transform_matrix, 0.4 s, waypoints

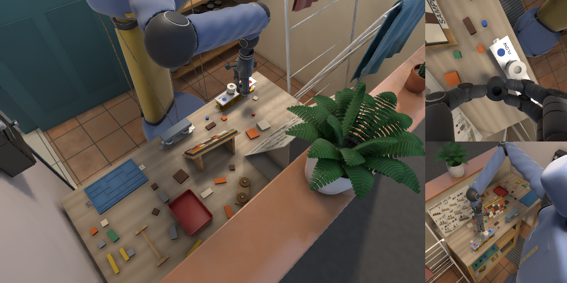R 537 -261 143, -1 2 -100, -48 88 3, 31, tips 0 -28 158, 15 26 160, -15 25 160. Base. Camera 721 -1112 1009, -19 51 -84, 93 36 1
matrix: -0.876 -0.483 -0.015 0.537 -0.483 0.875 0.022 -0.261 0.002 0.026 -1.000 0.143; gripper: 0.031; thumb: 0.000 -0.028 0.158; index: 0.015 0.026 0.160; middle: -0.015 0.025 0.160
base: 0.000 0.000 0.000

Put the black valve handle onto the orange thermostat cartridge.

matrix: -0.543 -0.839 -0.025 0.529 -0.840 0.543 0.015 -0.176 0.001 0.029 -1.000 0.144; gripper: 0.017; thumb: 0.000 -0.014 0.151; index: 0.015 0.011 0.154; middle: -0.015 0.011 0.154
base: 0.000 0.000 -0.001
